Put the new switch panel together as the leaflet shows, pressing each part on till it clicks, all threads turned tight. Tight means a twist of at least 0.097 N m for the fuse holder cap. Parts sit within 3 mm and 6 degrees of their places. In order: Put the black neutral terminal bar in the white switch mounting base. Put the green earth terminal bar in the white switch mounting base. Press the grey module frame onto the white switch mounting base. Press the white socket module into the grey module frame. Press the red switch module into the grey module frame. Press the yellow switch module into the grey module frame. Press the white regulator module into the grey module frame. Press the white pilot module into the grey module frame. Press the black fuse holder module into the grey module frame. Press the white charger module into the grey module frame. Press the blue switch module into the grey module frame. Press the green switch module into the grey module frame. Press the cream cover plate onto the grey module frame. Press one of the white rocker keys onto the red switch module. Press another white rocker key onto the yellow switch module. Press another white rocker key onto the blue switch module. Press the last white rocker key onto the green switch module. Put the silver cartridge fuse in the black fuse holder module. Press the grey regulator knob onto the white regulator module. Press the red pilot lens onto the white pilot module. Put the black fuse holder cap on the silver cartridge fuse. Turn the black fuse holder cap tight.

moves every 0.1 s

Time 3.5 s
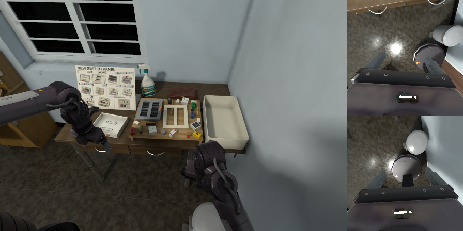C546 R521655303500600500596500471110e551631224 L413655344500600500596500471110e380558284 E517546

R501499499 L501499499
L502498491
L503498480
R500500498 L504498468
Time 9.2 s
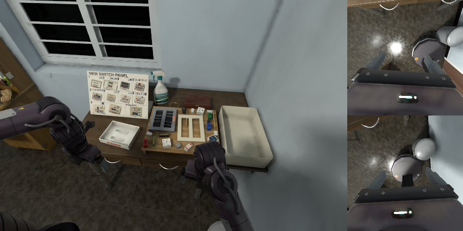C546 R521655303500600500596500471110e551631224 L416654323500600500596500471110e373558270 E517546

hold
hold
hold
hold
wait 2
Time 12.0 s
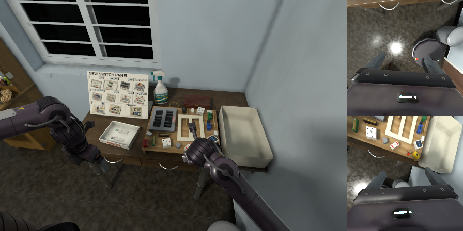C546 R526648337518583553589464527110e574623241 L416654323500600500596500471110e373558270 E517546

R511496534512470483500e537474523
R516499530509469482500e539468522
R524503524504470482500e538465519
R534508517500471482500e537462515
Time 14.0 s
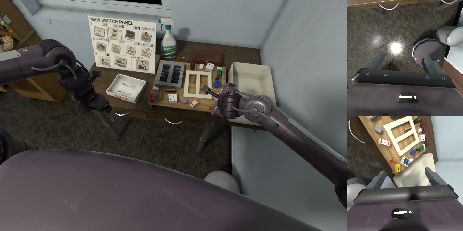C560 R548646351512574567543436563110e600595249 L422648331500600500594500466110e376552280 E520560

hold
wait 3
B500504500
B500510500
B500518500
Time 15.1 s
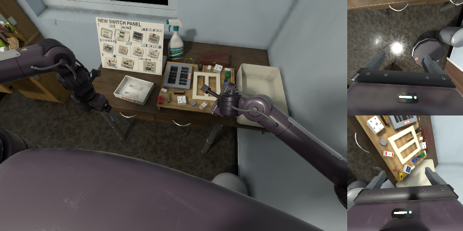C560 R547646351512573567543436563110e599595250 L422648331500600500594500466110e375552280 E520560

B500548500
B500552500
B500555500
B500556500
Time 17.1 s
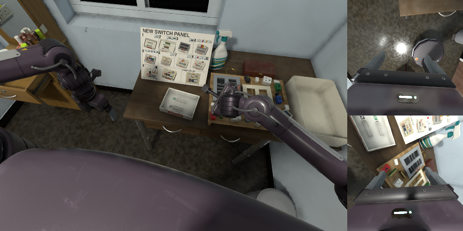C560 R548646351512574567543436563110e600595250 L422648331500600500594500466110e375552280 E520560

hold
hold
hold
hold
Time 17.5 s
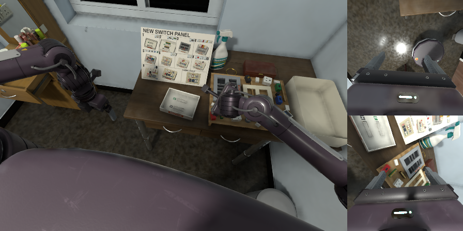C560 R548646351512574567543436563110e600595249 L422648331500600500594500466110e376552280 E520560

R503500499500498499500
R507501500499496497500e504493503
R514502500498494495500e508486505
R522503499496491494500e513481504
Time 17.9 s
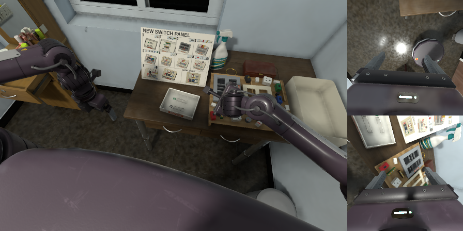C560 R550647352512574566538435566110e602592250 L422648331500600500594500466110e376552280 E520560

R532505496494489492500e516476502
R541505493492489491500e518471501
R551504489490490491500e519467499
R561502483487491491500e520463496
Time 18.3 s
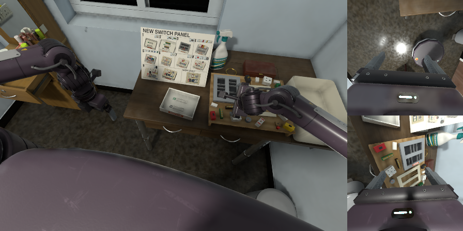C560 R568649349512580559516440578110e611580250 L422648331500600500594500466110e376552280 E520560

R569499476485493492500e519461493
R574495469483496494500e518461489
R576490461482499497500e516463485
R575485453482503499500e514465482
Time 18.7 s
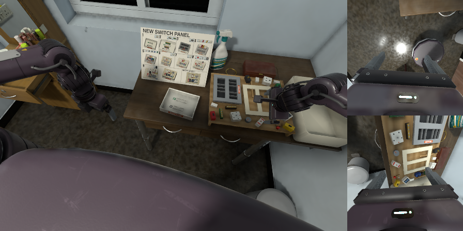C560 R600648336516591538506460592110e619562243 L422648331500600500594500466110e375552280 E520560

R569482448483506501500e512466480
R559479446484508504500e510471479
R548478446486509506500e507477479 Le501499504
R538480449488510507500e505480479
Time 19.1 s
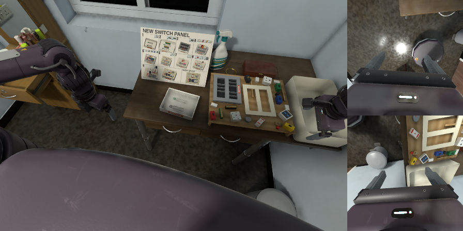C560 R627639313513598514518484597110e624549232 L422648331500600500594500466110e375552280 E520560

R528482454491510508500e503486483
R520485461493509508500e502490486
R512488470494507506500e501494491
R507491479496505504500e500494496
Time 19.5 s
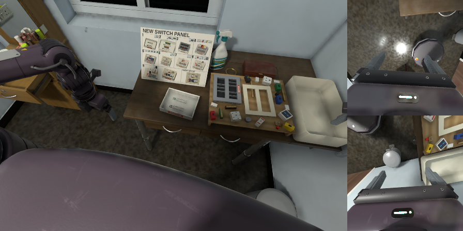C560 R636632296503600502532497595110e625544224 L422648331500600500594500466110e375552280 E520560

R503495488498502503500
hold
hold
hold
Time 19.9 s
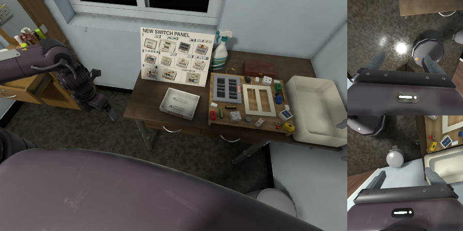C560 R637631293500600500534500594110e625543223 L422648331500600500594500466110e375552280 E520560

hold
hold
R499499498
hold
R500499498500501500500
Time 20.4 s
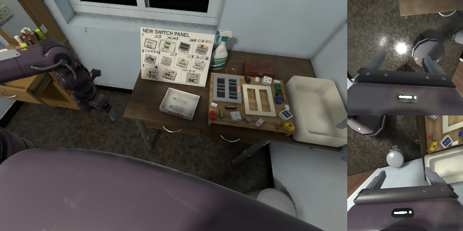C560 R637631293500600500534500594110e625543222 L422648331500600500594500466110e375552280 E520560

hold
hold
R499499499
B504500502
B510500504
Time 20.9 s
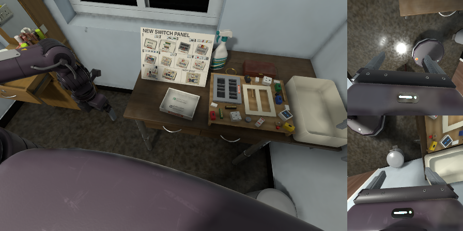C560 R637631293500600500534500594110e625543223 L422648331500600500594500466110e375552281 E520560

B518500506
B525499509
B532499512
B537500513
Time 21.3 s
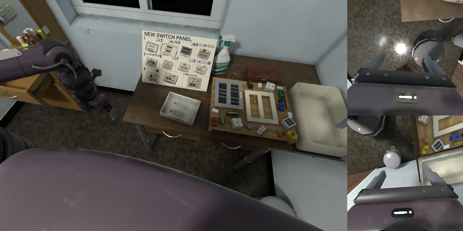C560 R637631294500600500534500594110e625543224 L422648332500600500594500466110e376552282 E520560

B541500515
B545500516
B548500517
B549500518
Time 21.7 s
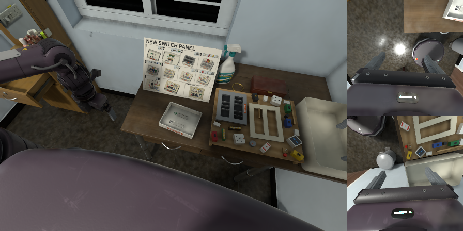C560 R637631293500600500534500594110e625543223 L422648331500600500594500466110e375552281 E520560

B549500519
B548500518
R499499498 B547500517
B544499516
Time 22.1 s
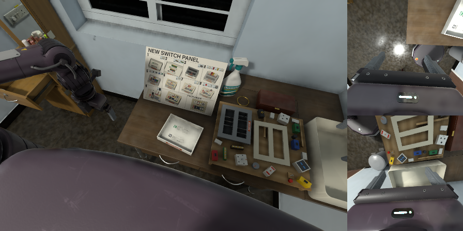C560 R637631293500600500534500594110e625543222 L422648331500600500594500466110e375552280 E520560

B540499514
B535500513
B529500511
B523500508
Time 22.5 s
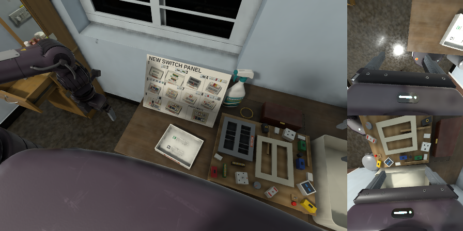C561 R637631292500600500534500594110e625543221 L421648330500600500594500466110e375552279 E520560

B516500506
B509500503
hold
hold
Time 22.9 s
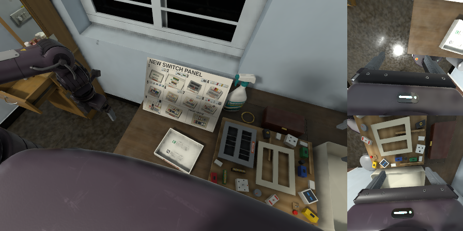C560 R637631292500600500534500594110e625543221 L422648330500600500594500466110e375552279 E520560

hold
hold
hold
hold
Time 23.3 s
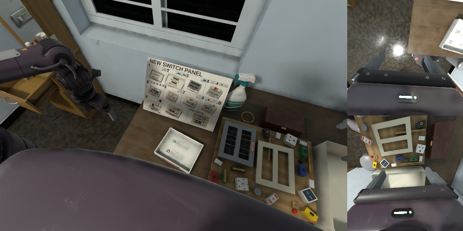C560 R637631293500600500534500594110e625543223 L422648331500600500594500466110e375552280 E520560

R500503499e500503502 L500503499e501504502
R500509498e500510502 L499509498e501510502
R499516498e500517502 L499516498e501516502
R499522498e500520503 L500522499e501519504
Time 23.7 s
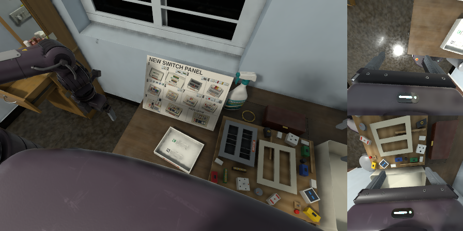C560 R637631293500600500534500594110e625544223 L422648331500600500594500466110e375553280 E520560

R500524499e500521503 L500524500e502520504
R500521500e500520503 L500521500e501520503
R500518500e500520503 L500518499e501520502
R499519499e500520502 L499519498e501520502
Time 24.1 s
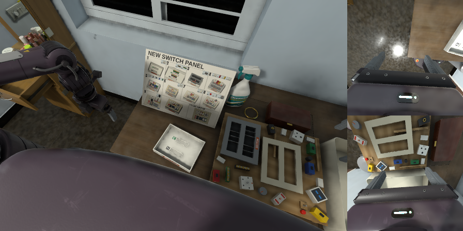C560 R637632293500600500534500594110e625544223 L422650331500600500594500466110e375553280 E520560

R499519498e500519502 L499519499e501520502
R500518498e500519502 L500518499e501520502
R500519499e500520503 L500519499e501520503
R500519499e500520503 L500520499e501519503
